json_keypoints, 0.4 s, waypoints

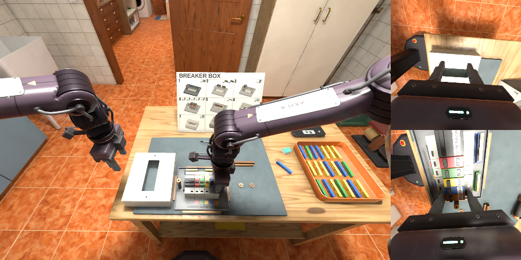R 401 -76 84, 0 0 -100, 100 0 0, 54. L 430 263 173, 0 0 -100, 100 -1 0, 54. Base. Camera 135 2 651, 67 1 -74, 1 -100 0
{"right": {"points": [401.9, -75.6, 203.7, 364.5, -76.2, 83.9, 438.5, -76.0, 83.6]}, "left": {"points": [429.8, 263.5, 292.9, 466.8, 262.7, 172.9, 392.8, 263.4, 172.8]}, "base": [0.0, 0.0, 0.000]}

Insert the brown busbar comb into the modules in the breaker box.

{"right": {"points": [417.1, -95.1, 241.3, 361.0, -81.8, 121.6, 471.8, -108.5, 121.0]}, "left": {"points": [429.8, 263.4, 292.8, 466.9, 262.7, 172.8, 392.9, 263.4, 172.8]}}
